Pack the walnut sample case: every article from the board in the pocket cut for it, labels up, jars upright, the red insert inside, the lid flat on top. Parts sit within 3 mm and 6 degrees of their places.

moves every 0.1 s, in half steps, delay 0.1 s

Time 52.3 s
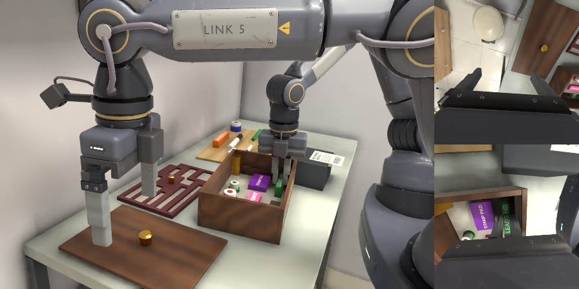C521 R546595438507600499595493468014e596489470 L474564347500600500527500596110e553499343

R501516502
R501512502
hold
hold
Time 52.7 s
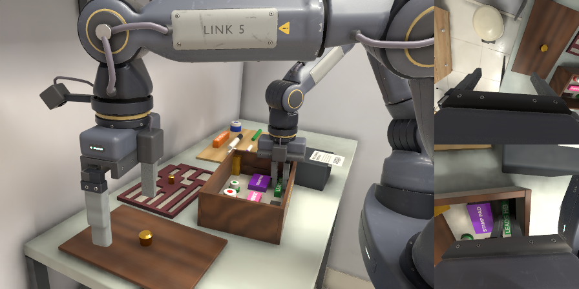C521 R546598439507600499595493468014e594489469 L474564347500600500527500596110e553499343

R503498501500500500503
hold
hold
hold
hold
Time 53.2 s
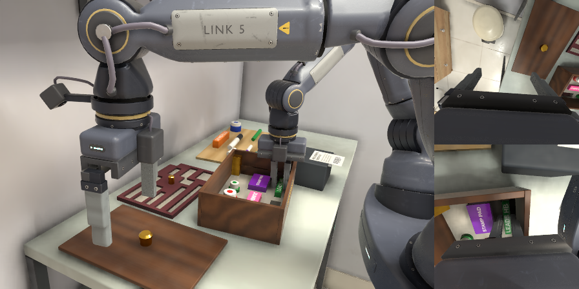C521 R546598439507600499595493468017e594489469 L474564347500600500527500596110e553499343

hold
R500476500
R498450501
R496428500
R494420506
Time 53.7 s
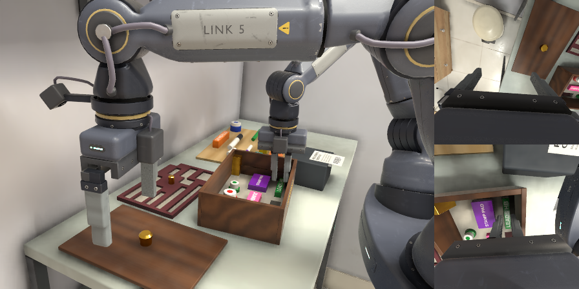C521 R545588439507600499595493468017e599487470 L474564347500600500527500596110e553499343

R486428527
R479444553499500503519
R470468577
R465484595501502502500
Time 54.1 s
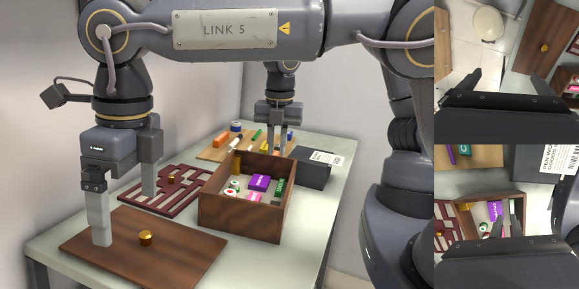C521 R540576449505600499595495468017e605486474 L475564347500600500527500596110e553499343

R463494600501502502500
R465498599
R464500602501500502500
R464500598502500503500e481520530
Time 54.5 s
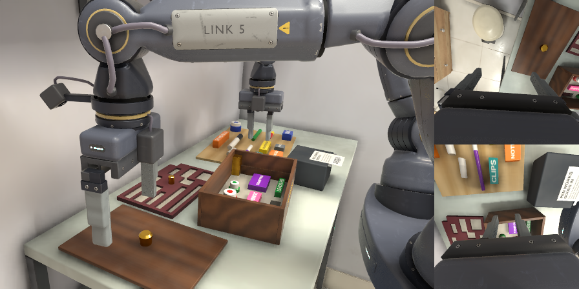C521 R532575471505600499594495468036e602488479 L474564347500600500527500596110e553499343

R464500602
R464500602499502503500
R462500599
R465502599502500503500
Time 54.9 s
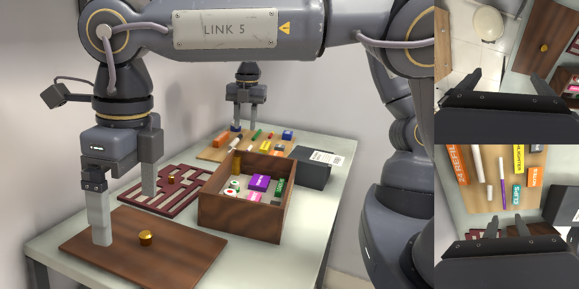C521 R524576493503600499594497467036e597494486 L474564347500600500527500596110e553499343

R465506599502500503500
R465510599
R466518597499502503500
R468528593502502503500
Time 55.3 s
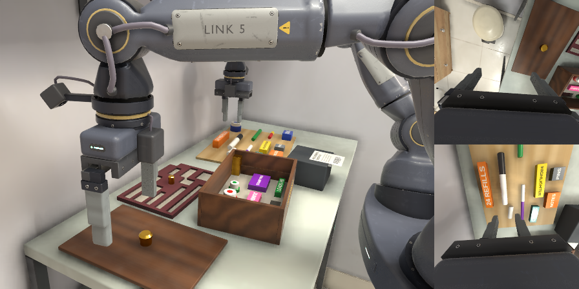C521 R516578515501600499594498466036e588503492 L474564347500600500527500596110e553499343

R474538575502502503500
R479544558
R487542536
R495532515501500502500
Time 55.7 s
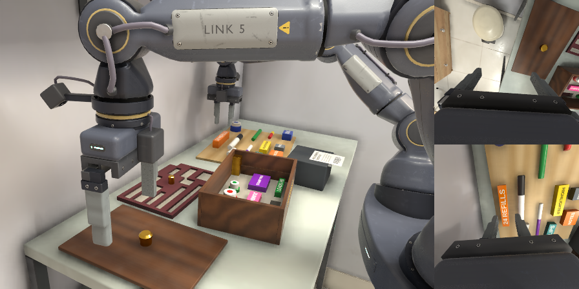C521 R511587528501600499594499466036e581514497 L474564347500600500527500596110e553499343

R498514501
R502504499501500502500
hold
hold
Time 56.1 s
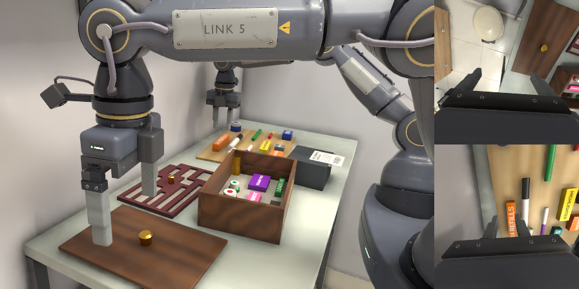C521 R511590529499600500594500466036e581514498 L475564347500600500527500596110e553499343

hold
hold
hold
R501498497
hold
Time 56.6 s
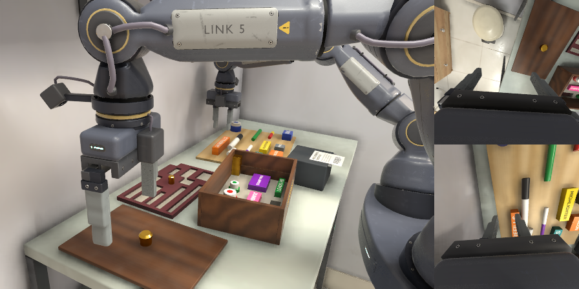C521 R510589528499600500594501466036e581514498 L474564347500600500527500596110e553499343

hold
hold
R503484489
R501472476
R499476453
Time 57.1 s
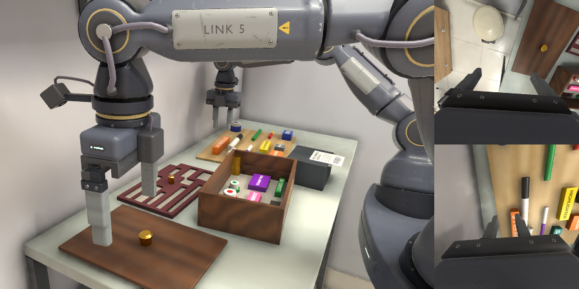C521 R510588527499600500594500466036e582512496 L474564347500600500527500596110e553499343

R496486437
R496492432
R498496440499502498500
R500498458
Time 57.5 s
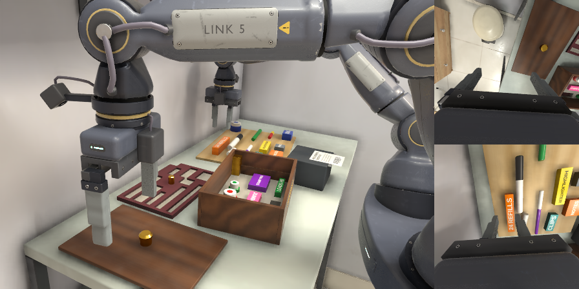C521 R509585514500600500594500466036e583507491 L475564347500600500527500596110e553499343

R499498472500500500500
R502498487
hold
hold
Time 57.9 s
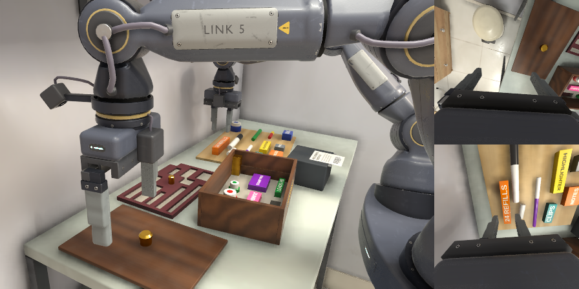C521 R509585509500600500594500465036e583506490 L474564347500600500527500596110e553499343

hold
hold
R501516502
R501534502e493514511
R503546501
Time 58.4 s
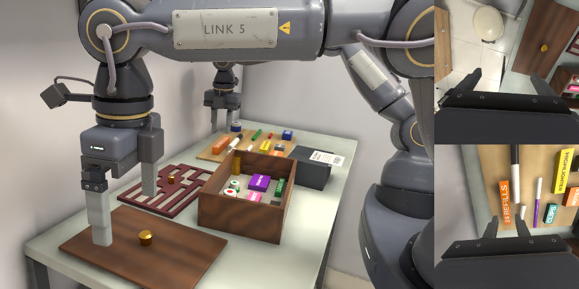C521 R509589509500600500594500465036e582508491 L474564347500600500527500596110e553499343

R504548502
R502540503
R501526502500500500482
R502514499
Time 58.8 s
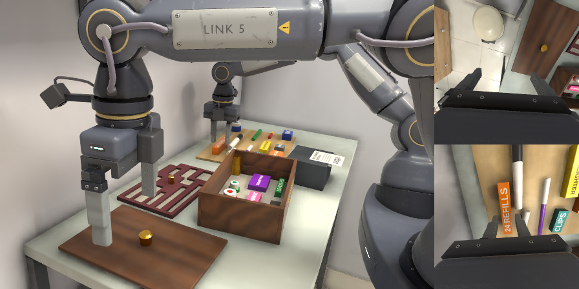C521 R509597510500600500594500465036e580510492 L474564347500600500527500596110e553499343

R502506499
hold
hold
hold
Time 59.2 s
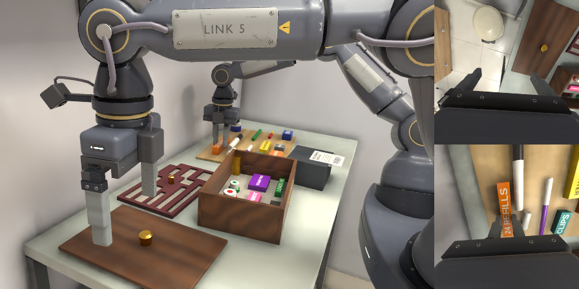C521 R509598510500600500594500465021e580511492 L475564347500600500527500596110e553499343

R502476499
R502450499
R503424493
R507412484
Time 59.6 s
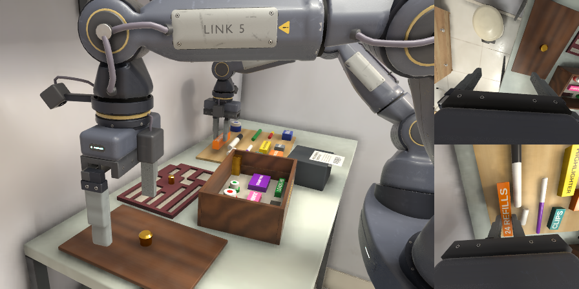C521 R509589509500600500594500465021e582507491 L474564347500600500527500596110e553499343

R511414458499500498500
R516430431498498497500
R521450412500498496500
R524468403500500496500
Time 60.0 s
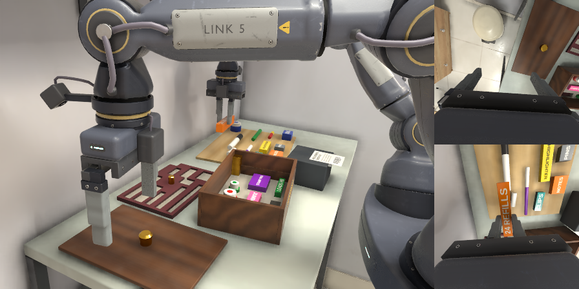C521 R512574495502600499594498466021e587499484 L475564347500600500527500596110e553499343

R525482400498500497500
R526490397498498497500
R526494397498498497500e509486476
R526496397498500497500
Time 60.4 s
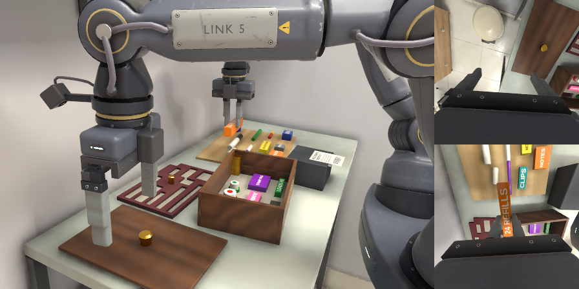C521 R517571473505600498594495467021e591494478 L474564347500600500527500596110e553499343

R524498398498500497500
R524498394498498497500
R526500397498498497500
R527500399498500497500
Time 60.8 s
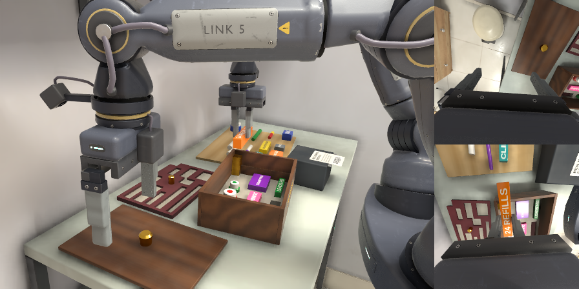C521 R522571450507600498594492467021e592492471 L474564347500600500527500596110e553499343

R526498397498500497500
R526498397498498497500
R525500395498498497500
R524502398498500497500
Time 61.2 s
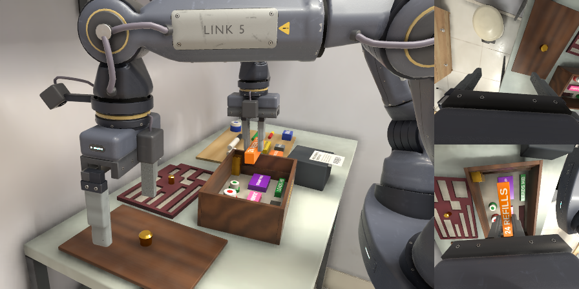C521 R528571427510599497594490468021e590491462 L474564347500600500527500596110e553499343

R525510400498500497500e479508459
R526522406498498497500e477512460
R522544437e479514470
R519564467499500498500
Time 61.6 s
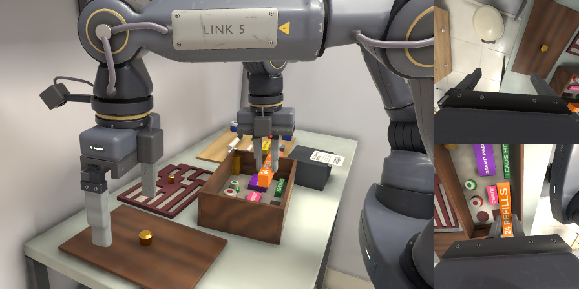C521 R533577408512599496594487469021e586493453 L474564346500600500527500596110e553499343

R514574489
R512572497
R510554501
R508536502
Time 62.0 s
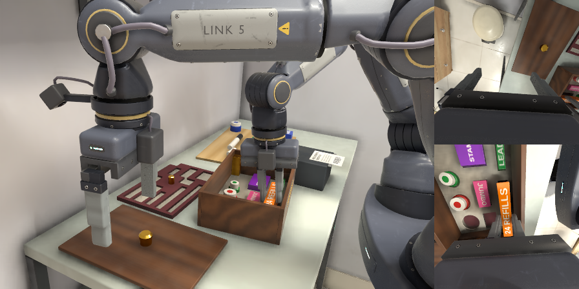C521 R535592406513599496594486469021e582496451 L474564347500600500527500596110e553499343

R504518502
hold
hold
hold
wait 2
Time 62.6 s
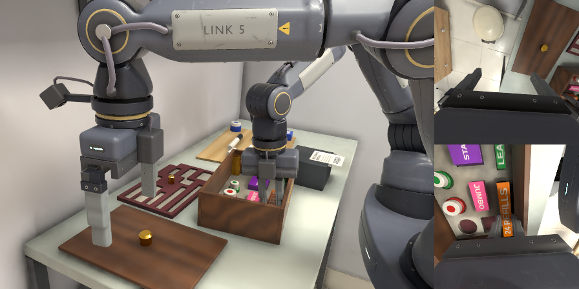C521 R535594406513599496594487469021e581497451 L474564347500600500527500596110e553499343

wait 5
R502500503
R502500503502498499500
R501504502
R503508501
R503512501
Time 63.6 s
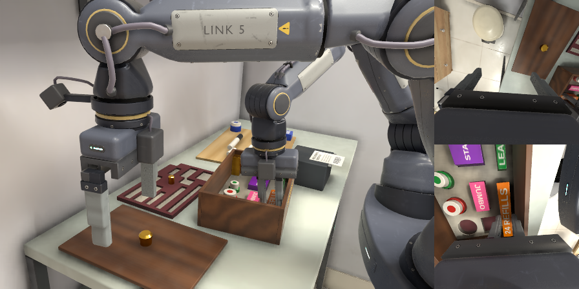C521 R535595407513599496594486469021e580497450 L474564347500600500527500596110e553499343

R501514502
R501510502
hold
hold
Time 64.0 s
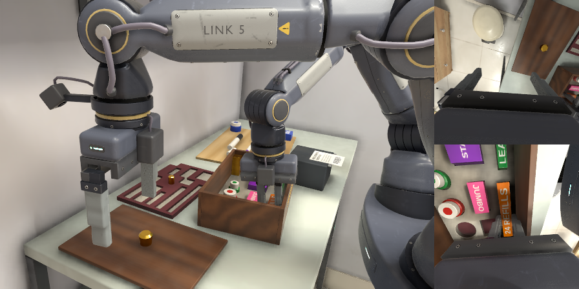C521 R535598407513599497594486469021e580498450 L474564347500600500527500596110e553499343

R501498502501500502503
hold
hold
R503498501
hold
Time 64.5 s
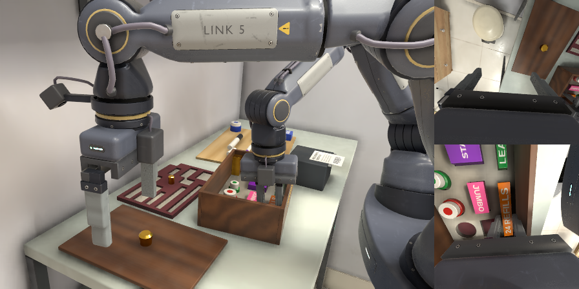C521 R535597407513599497594487469024e580498450 L474564347500600500527500596110e553499343

hold
hold
hold
hold
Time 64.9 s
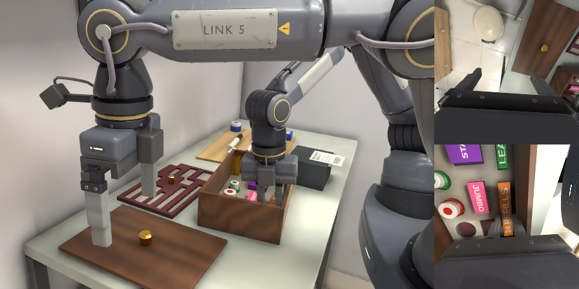C521 R535597407513599497594487469024e580498450 L474564347500600500527500596110e553499343

R498474501
R495448503
R492428503
R491420508e516486518
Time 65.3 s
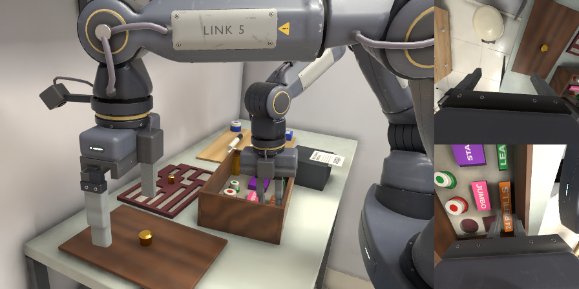C521 R534590407513599497594487469024e583495451 L474564347500600500527500596110e553499343

R492430536498494501500e518486533
R493446568498488501528
R496468592499486503500
R494484605499486503500
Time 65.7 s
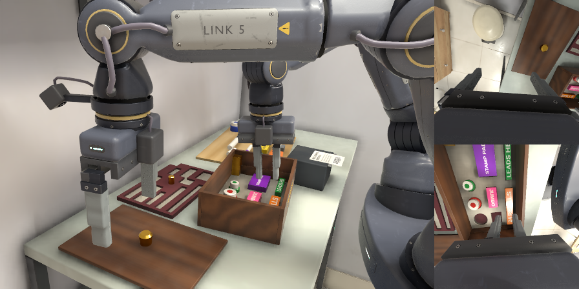C521 R532576417512599497596488475024e588492460 L474564347500600500527500596110e553499343

R496494608499486503500
R497498613499486503500
R498500612499486503500
R497498610499488503500
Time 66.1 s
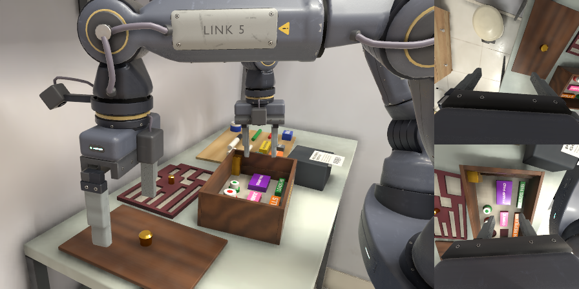C521 R531575441510599497598490485052e594490471 L474564347500600500527500596110e553499343

R498498607499488503500
R497500610499486503500
R498500612500486504500
R497500610502486503500
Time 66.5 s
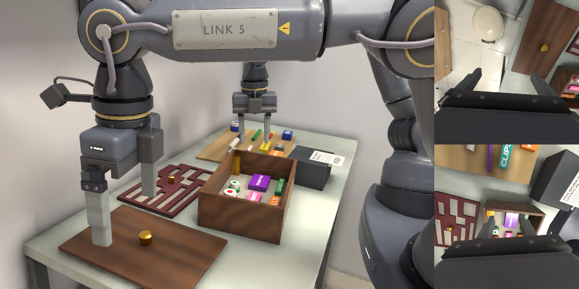C521 R530576465508600497600492495052e598490480 L474564347500600500527500596110e553499343

R496498608501486502500e505512539
R497498605499486503500
R497500610499486503500
R497498610501488502500
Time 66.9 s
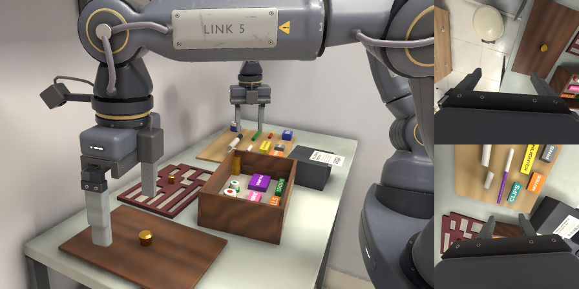C521 R529575489506600498600494506052e600493487 L474564347500600500527500596110e553499343

R497500610501488502500
R497500610500486504500
R498500607500486504500
R496498608502486503500
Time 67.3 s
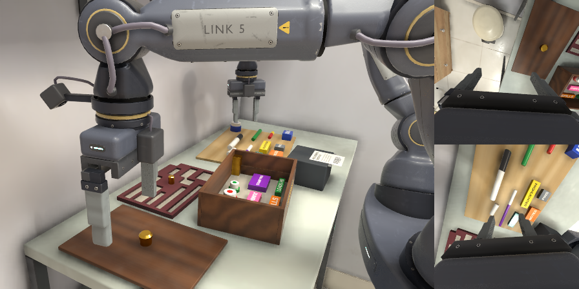C521 R528576513505600498599496516052e598498494 L474564347500600500527500596110e553499343

R496500608501486502500
R496502608501486502500
R498508607500486504500
R498512607500486504500
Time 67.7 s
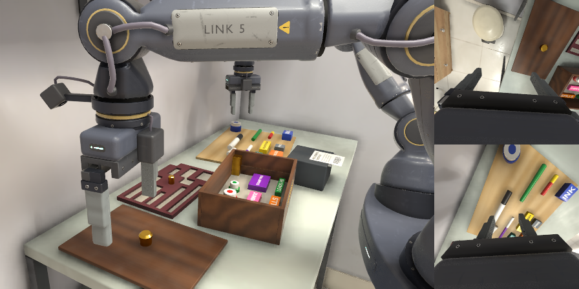C521 R527576537503600499596497526052e593507502 L474564347500600500527500596110e553499343

R497520605502486503500
R497530601502488503500
R498544584501488502500
R499550559501488502500
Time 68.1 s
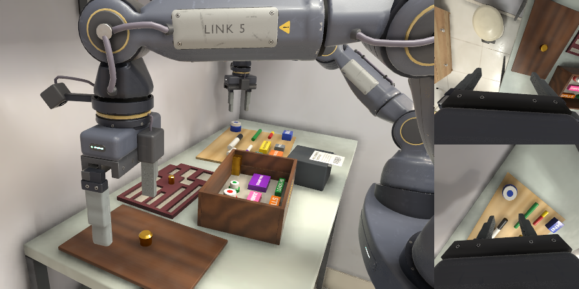C521 R526582559501600499593499536052e585525511 L474564347500600500527500596110e553499343

R499544533502490503500
R501532513504494502500
R501516502
R500504500500500500500
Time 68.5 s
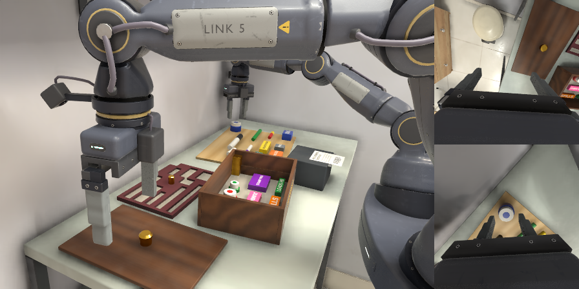C521 R526591566500600500591500542052e584531513 L475563347500600500527500596110e553498343

R502498499
hold
hold
hold
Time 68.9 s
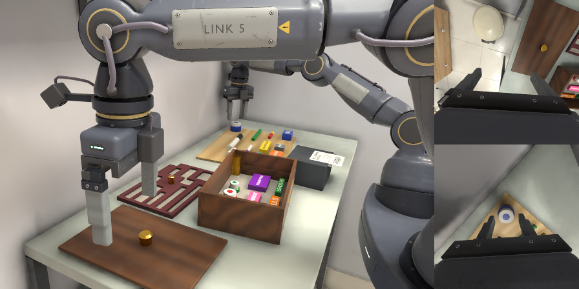C521 R526591566500600500591500542052e584532514 L475564347500600500527500596110e553499343

hold
hold
R502498496
R501498494
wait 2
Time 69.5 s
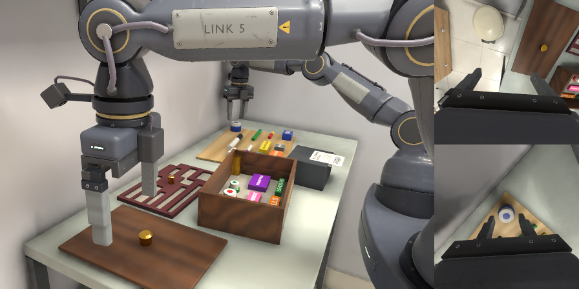C521 R526591566500600500591500542052e584531513 L475564347500600500527500596110e553499343

hold
R502510496
R501522494
R501522497
R502516499501500502482
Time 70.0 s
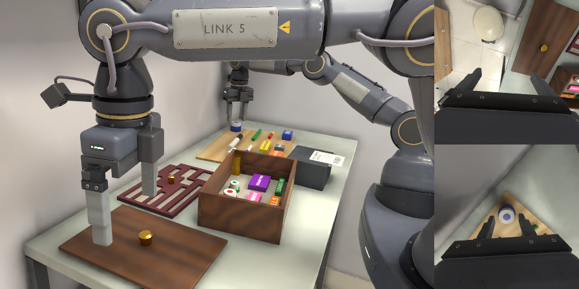C521 R525594565500600500591500542052e584531514 L475564347500600500527500596110e553499343

R502510499
R503504498
R501502497
hold
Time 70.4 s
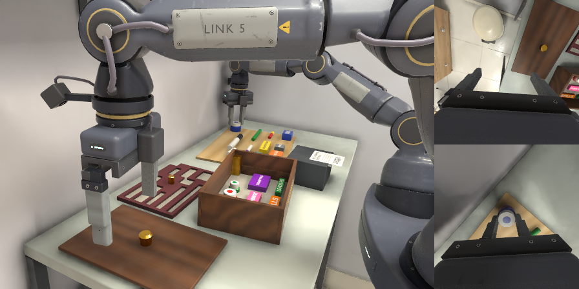C521 R526596565499600500591501542036e585531514 L475563347500600500527500596110e553499343

hold
R502476499
R502448496
R501420490
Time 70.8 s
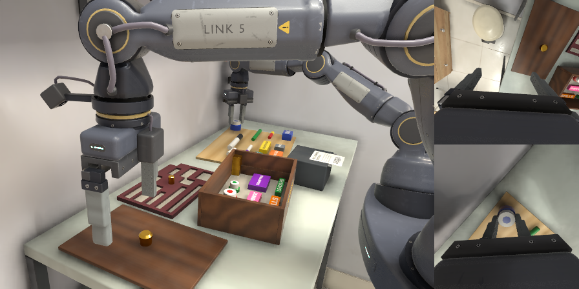C521 R525592565499600500591501542036e585530513 L474564347500600500527500596110e553499343

R500408477
R496416448
R494434422
R492454404e528428466
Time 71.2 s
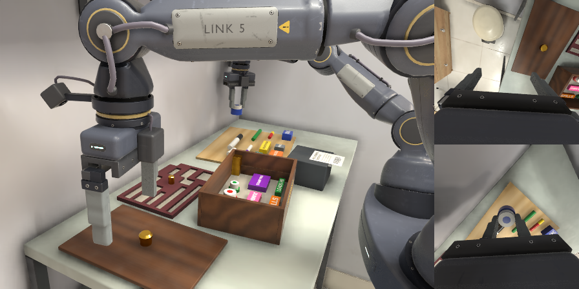C521 R524574555499600500591501542036e587518507 L475563347500600500527500596110e553499343

R492468397e530436465
R492480392e525444464
R490486389
R491492390
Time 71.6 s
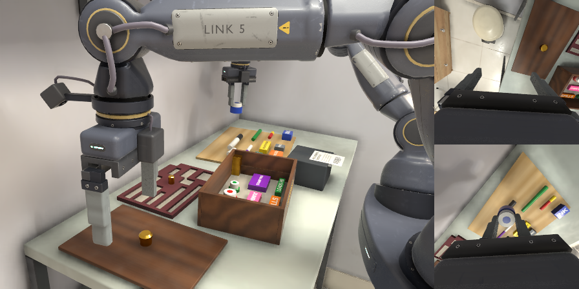C521 R522570532499600500591500542036e594504499 L475564347500600500527500596110e553499343

R492494392
R491496390
R491498390
R492498392
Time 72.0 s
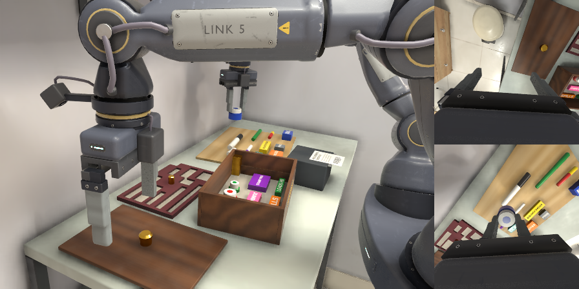C521 R520569508499600501591500542036e596498492 L474564347500600500527500596110e553499343

R491498390
R490498393
R491498390
R492498392
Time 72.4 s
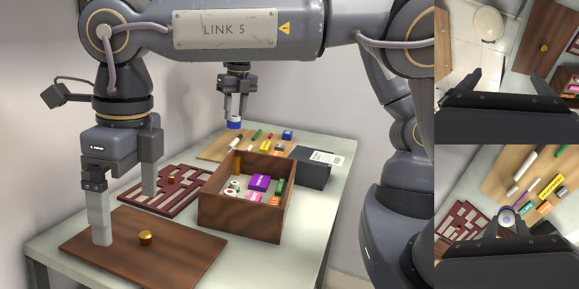C521 R517569484499600500591500542036e595494484 L474564347500600500527500596110e553499343

R490500393e478500471
R490498393
R492498392
R492498392
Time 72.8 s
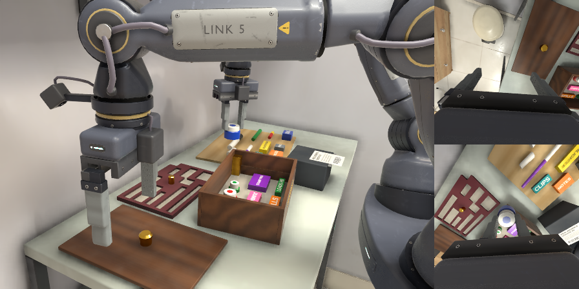C521 R515569461499600500591500542036e590494477 L474564347500600500527500596110e553499343

R492498392
R490498393
R491498390
R491500395
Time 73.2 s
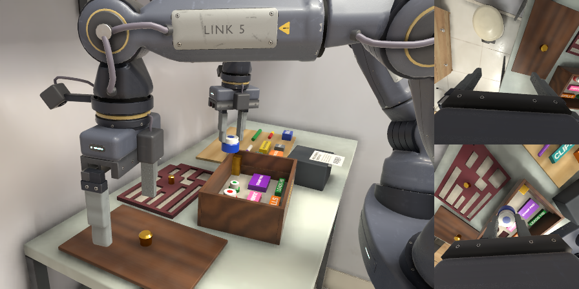C521 R513569437499600500591500542036e584495466 L474564347500600500527500596110e553499343

R491502395
R492508392
R493520401e464528445
R495542430
